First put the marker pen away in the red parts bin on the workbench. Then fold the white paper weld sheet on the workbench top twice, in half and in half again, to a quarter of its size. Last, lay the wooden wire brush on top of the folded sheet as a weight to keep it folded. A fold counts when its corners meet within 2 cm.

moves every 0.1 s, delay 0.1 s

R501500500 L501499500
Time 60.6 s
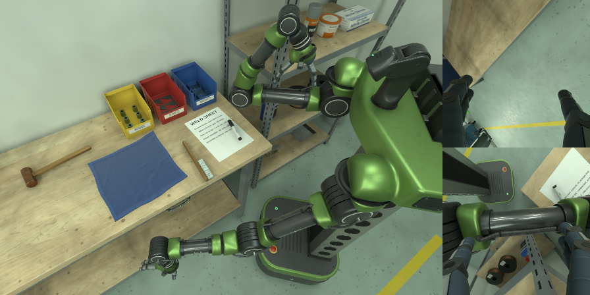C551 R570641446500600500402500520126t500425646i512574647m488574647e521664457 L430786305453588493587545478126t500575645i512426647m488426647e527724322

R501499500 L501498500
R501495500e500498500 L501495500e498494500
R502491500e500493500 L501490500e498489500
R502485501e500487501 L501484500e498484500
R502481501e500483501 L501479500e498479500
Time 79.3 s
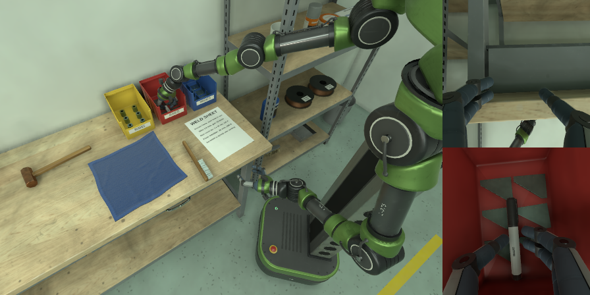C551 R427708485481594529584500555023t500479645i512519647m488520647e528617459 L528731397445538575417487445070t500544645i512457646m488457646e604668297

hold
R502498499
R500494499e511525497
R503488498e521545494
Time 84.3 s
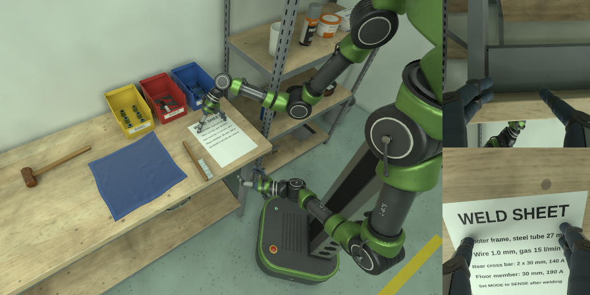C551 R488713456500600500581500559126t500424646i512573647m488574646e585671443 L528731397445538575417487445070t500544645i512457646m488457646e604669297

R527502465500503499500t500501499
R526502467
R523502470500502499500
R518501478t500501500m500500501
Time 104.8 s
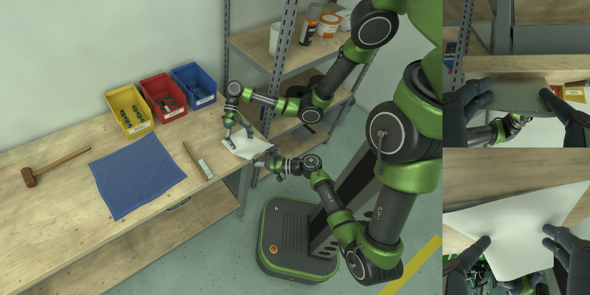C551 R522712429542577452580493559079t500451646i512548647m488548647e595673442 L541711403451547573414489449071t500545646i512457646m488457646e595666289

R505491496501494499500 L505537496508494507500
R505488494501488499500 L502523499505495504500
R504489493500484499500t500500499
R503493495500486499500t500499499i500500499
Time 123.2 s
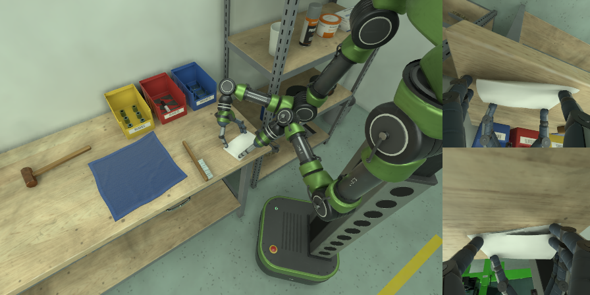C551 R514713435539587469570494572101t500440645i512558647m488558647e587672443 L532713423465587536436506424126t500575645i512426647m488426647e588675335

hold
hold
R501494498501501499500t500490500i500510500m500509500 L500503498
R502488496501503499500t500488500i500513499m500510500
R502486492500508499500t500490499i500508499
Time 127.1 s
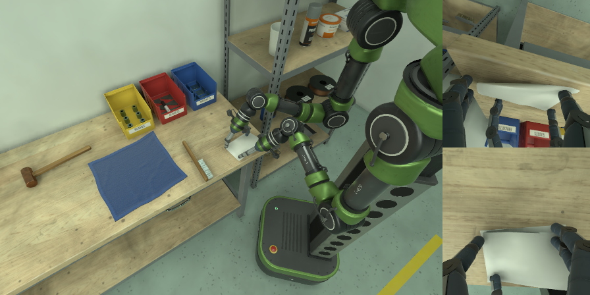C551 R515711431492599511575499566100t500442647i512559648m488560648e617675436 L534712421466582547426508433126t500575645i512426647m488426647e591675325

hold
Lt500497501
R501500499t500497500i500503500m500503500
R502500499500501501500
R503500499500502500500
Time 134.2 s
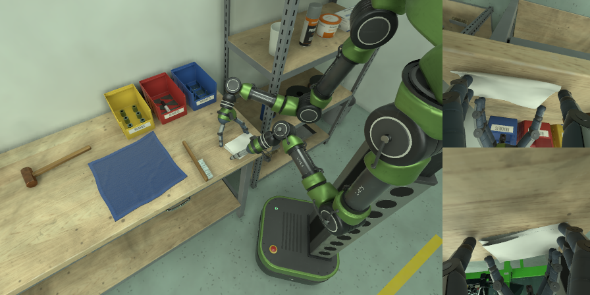C551 R512713435530587460583497555126t500428646i512572646m488571647e593673442 L525711418465581547422503437126t500575646i512427648m488426647e592675324

L479494507i500500499
L476499509i500498499
Ri500499501 L478503508
Ri500498501 L485506506
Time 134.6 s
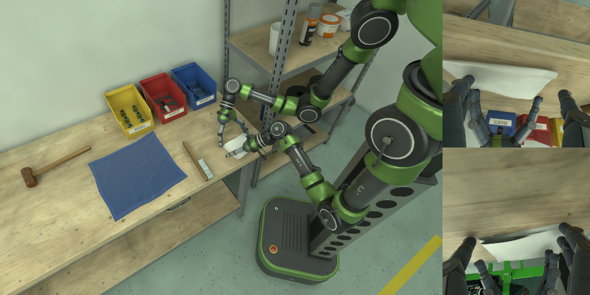C551 R512713435530587460583496555126t500428646i512572646m488571647e592673442 L518710420463579549422503437126t500575646i512427647m488426647e590675328

L490506504
L494504503
L495502502
hold
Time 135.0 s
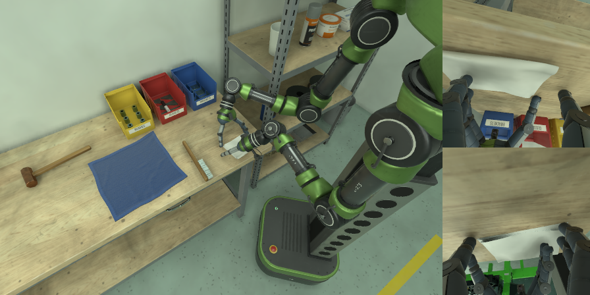C551 R512713435530587460583496555126t500428646i512572646m488571647e592673442 L514712422463579549422502437126t500575646i512426647m488426647e589675330

Ri500497501
hold
hold
Li500501500
hold
L500500501
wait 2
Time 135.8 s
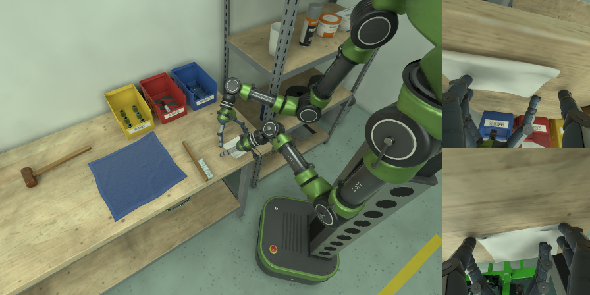C551 R512713435530587460583496555126t500428646i512572646m488571647e592673442 L513712422463579549422503437126t500575646i512426646m488426647e589675330

hold
R501496500499500501500i500496502 Li500501501
R501490500499502501500
R502488499499506501500
R505490497499510501500i500501500
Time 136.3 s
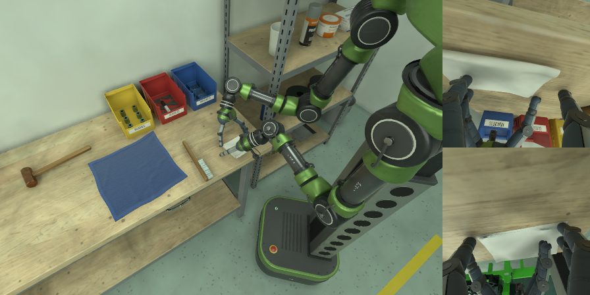C551 R512711436529587459585497553125t500428646i512568648m488571647e593673442 L513712422463579549422503437126t500575646i512425647m488426647e589675330

R506497496499510502500i500502499
R505504497499507502500i500502499
R503508498i500502499 Li500502500
R501509499499502501500 L501499499
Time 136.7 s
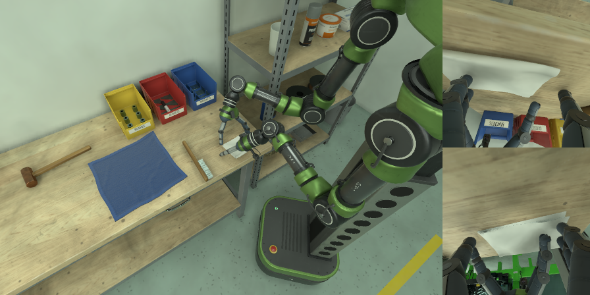C551 R513711435523587456589499545126t500428646i512570647m488571647e598674441 L514712422463579549422503437126t500575646i512426647m488426647e589675330

R501507499 L503491498
L506483496500501500500
Ri500499500 L517481492499502500500i500499500
L527486489498504499500
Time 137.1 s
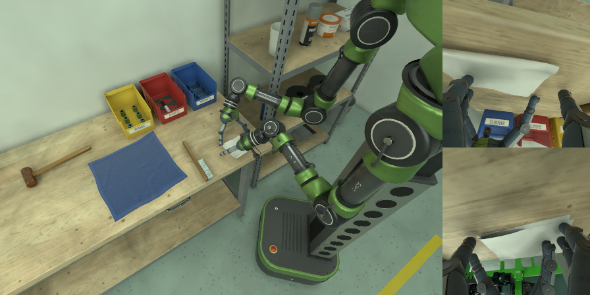C551 R513712434523586455590499544126t500428646i512572646m488571647e598674441 L515708421464579549422503438126t500575646i512427647m488426647e589675329

L528497488498504499500
L522505491499504499500
L513511494499502499500
L506512498
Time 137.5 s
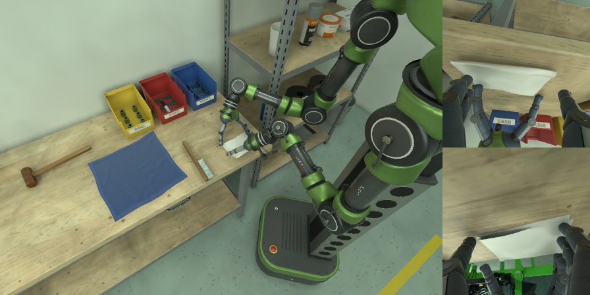C551 R513713434523587456590499544126t500428646i512572646m488571647e598674441 L523708418467581549419502441126t500575646i512426647m488426647e592675324

Ri500498501 L503512499
L501510500
L501506499
L501503499
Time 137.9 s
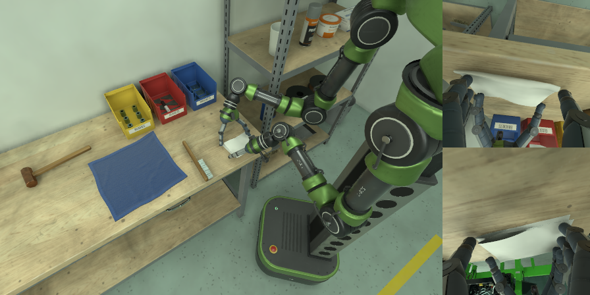C551 R513713434523587456590499544126t500428646i512572646m488571647e598674441 L524712418467581548419502441126t500575646i512426647m488426647e592675323

Ri500498502
hold
Ri500497502 L501501500
Ri500497501
L501493500t500491500i500509500m500509500
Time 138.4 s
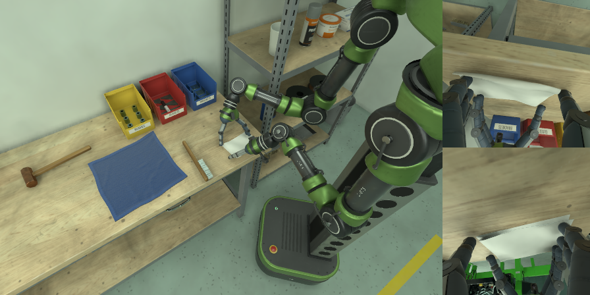C551 R513712435523587456590499544126t500428646i512571647m488571647e598674441 L524713418467581549419503441126t500575646i512426646m488426647e592675323

L500480500t500488500i500512500m500512500
L489468496495500500500t500490499i500512500m500511500
L470463491487500500500t500490499i500511499m500511499
L450466485479500499500t500489500i500511500m500511500
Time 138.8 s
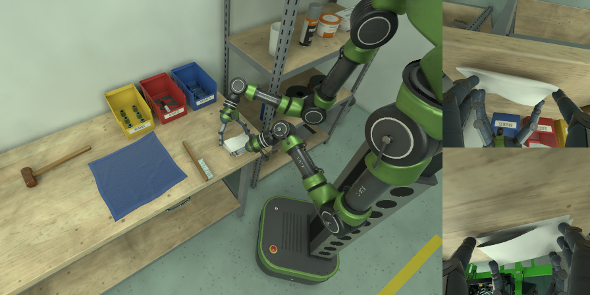C551 R513712434523587456590499544126t500428646i512571647m488571647e598674441 L520704416468584544419500441105t500562646i512440647m488440647e590675327

L436472482473500498500t500488500i500512500m500511500
L428479482471500498500t500488500i500513500m500512500
L425485483471500498500t500489500i500512500m500512500
L425491485472500499500t500489500i500512500m500512500
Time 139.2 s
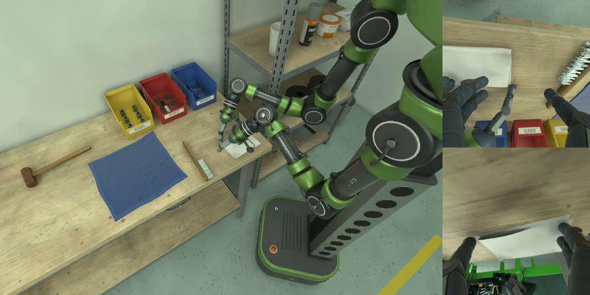C551 R513712435523587456590499544126t500428646i512571647m488571647e598674441 L497697410470594516419484444075t500547646i512455646m488455647e577673345

L425496487474499499500t500488500i500512500m500512500
L432499490477499499500t500488500i500512500m500512500
L442500493482500500500t500499500i500501500m500501500
Ri500497501 L460501495487500500500t500490498i500508499m500508499
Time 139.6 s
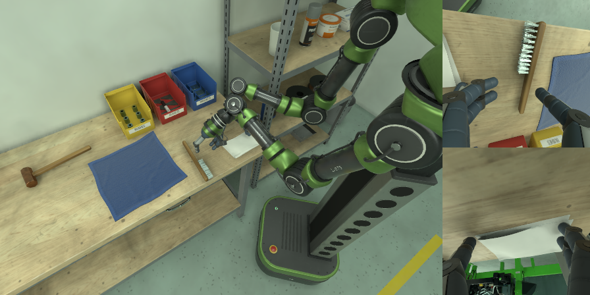C551 R513712435523586456590499544126t500428646i512572647m488571647e598674441 L473696406472595489419471450051t500535646i512467647m488467647e561665359

L478500497t500496500i500503500m500504500
L492500498t500493499i500505499m500505499
Ri500496501 Lt500486497i500512498m500512498
Lt500496500i500503500m500503500
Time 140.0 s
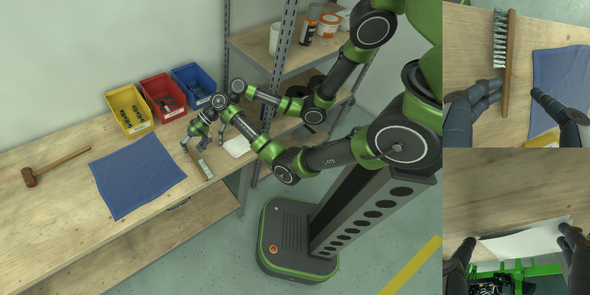C551 R513712435523587456590499544126t500428646i512571647m488571647e598674441 L468696405472595483418468452041t500529645i512472646m488471646e557663362

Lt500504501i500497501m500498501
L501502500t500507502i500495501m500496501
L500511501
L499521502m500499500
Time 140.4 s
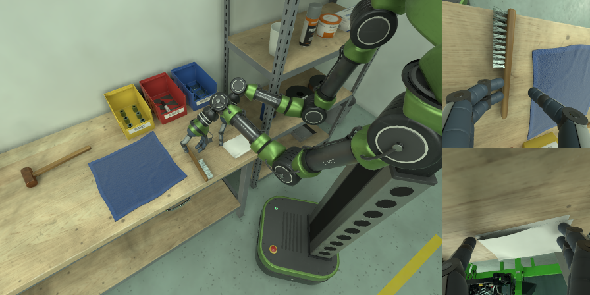C551 R513713435523586456590499544126t500428646i512571646m488571647e598674441 L468698405472595483419467452040t500529645i512472646m488473646e557663362

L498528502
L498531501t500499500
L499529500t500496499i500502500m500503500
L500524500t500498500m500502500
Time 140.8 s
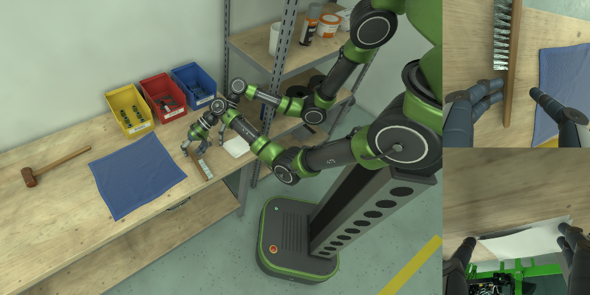C551 R513713435523586456590499544126t500428646i512571646m488571647e598674441 L467707406472595483419467452039t500528645i512472646m488472646e557663362

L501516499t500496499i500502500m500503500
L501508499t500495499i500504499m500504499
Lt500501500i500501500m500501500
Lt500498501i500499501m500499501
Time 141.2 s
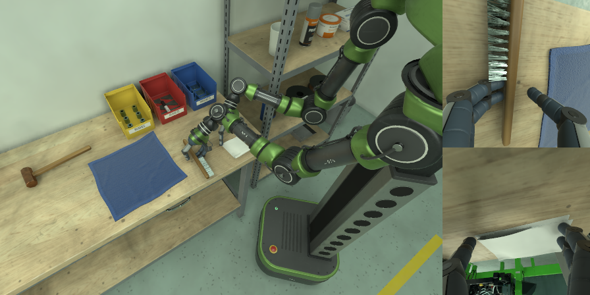C551 R513713435523586456590499544126t500428646i512571646m488571647e598674441 L467711406472595483419467452032t500524645i512475646m488475646e557663362

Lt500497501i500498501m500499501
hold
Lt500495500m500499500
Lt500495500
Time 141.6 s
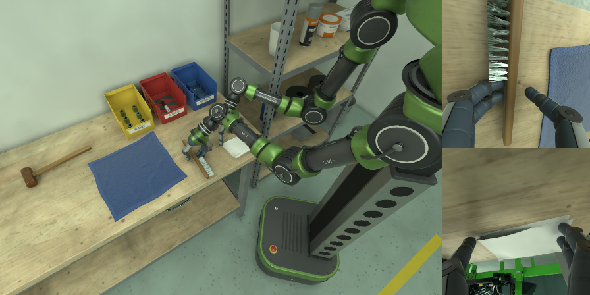C551 R513713435523586456590499544126t500428646i512571646m488571647e598674441 L467711406472595484419468452029t500520646i512474646m488475647e557663362

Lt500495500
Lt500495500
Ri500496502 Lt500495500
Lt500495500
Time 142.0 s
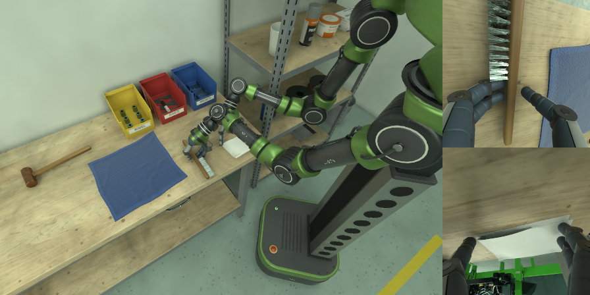C551 R513712435523586456590499544126t500428646i512571646m488571647e598674441 L467711406472595484419468452023t500514646i512474646m488475646e557663362

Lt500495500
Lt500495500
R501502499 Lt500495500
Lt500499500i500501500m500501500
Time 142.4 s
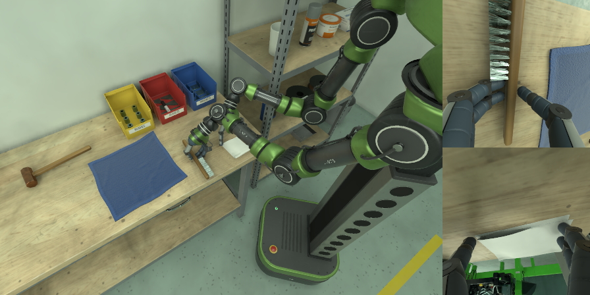C551 R513712435523586456590499544126t500428646i512571647m488571647e598674441 L467711406472595484419468452017t500508646i512474646m488475646e557663362

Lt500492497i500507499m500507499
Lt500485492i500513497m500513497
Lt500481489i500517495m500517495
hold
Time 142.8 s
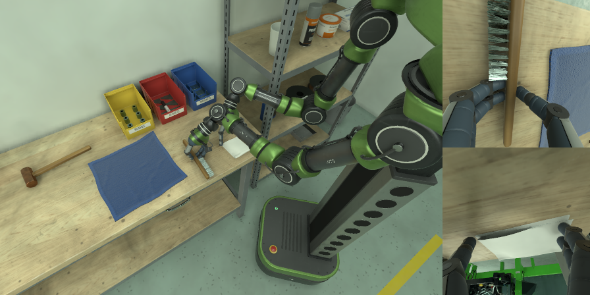C551 R513712435523586456590499544126t500428646i512571647m488571647e598674441 L467711406472595483419468452011t500505644i512477646m488477646e557663362

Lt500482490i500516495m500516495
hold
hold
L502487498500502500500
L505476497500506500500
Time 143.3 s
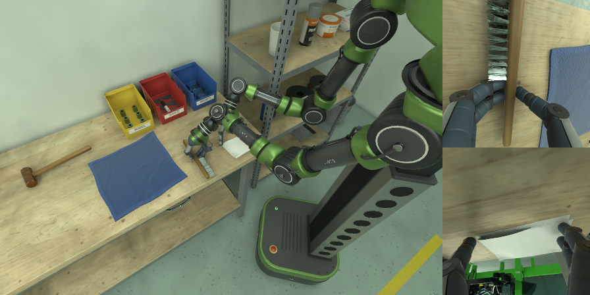C551 R513712435523586456590499544126t500428646i512571647m488571647e598674441 L467711406472595484418468452011t500505644i512477646m488477646e557663362

L517472490500519500500
L531477482500533500500t500485491i500517494m500517494
L542482475500544500500
L546485474500548501500
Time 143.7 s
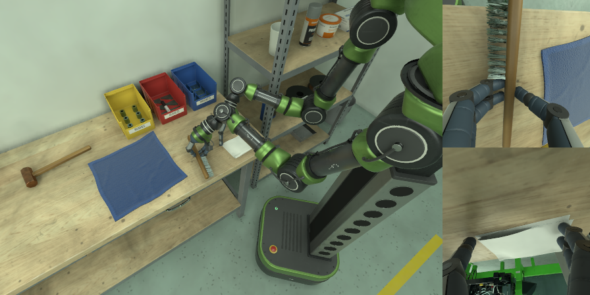C551 R513713435523586455590498544126t500428646i512571647m488571647e598674441 L473704403470595491409469474011t500504643i512476646m488477646e569671349

L551487479500550501500
L555490487500548501500t500486493m500518494
L559493501500542501500
L561497515501535501500
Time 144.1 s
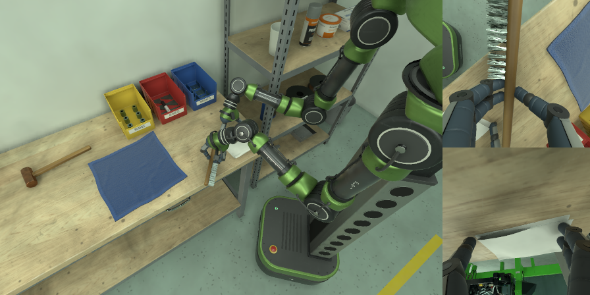C551 R513712435523587456590499544126t500428646i512571647m488571647e598674441 L491700397469595509409468527011t500504643i512477646m488477646e588675330

Ri500495501 L560501529501528500500
L557503537500524500500
L551504543500520500500
L546505547500517500500
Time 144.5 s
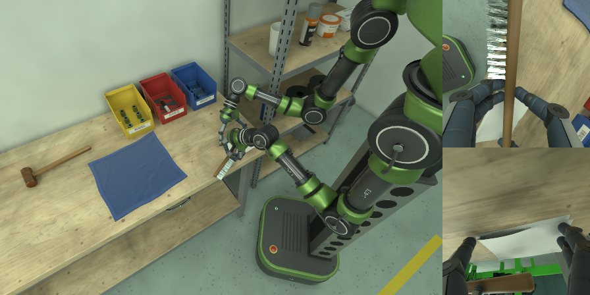C551 R513713435523587456590499544126t500428646i512571646m488571647e598674441 L510700406473594519423467555011t500504643i512477646m488477646e594675323

L541507548500515499500
L536509546500513499500
L525514535500509499500
Ri500495502 L513518522500506499500
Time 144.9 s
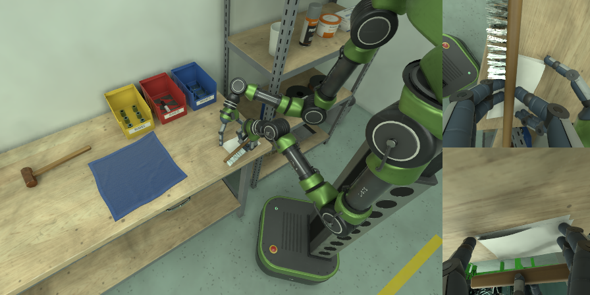C551 R513713434523586456590499544126t500428646i512571646m488571647e598674441 L524703422477595523434467568011t500504643i512477646m488477646e591675326

L504520512
L500519506t500487494i500518494
L500513502
L500506501
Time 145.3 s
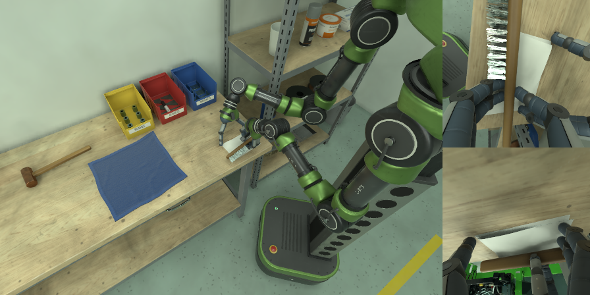C551 R513713435523586456590499544126t500428646i512571646m488571647e598674441 L525709427478595524436468570011t500505644i512477646m488477646e590675327

hold
Lt500484492i500515495
Ri500494503
hold
L500501500
L499503501
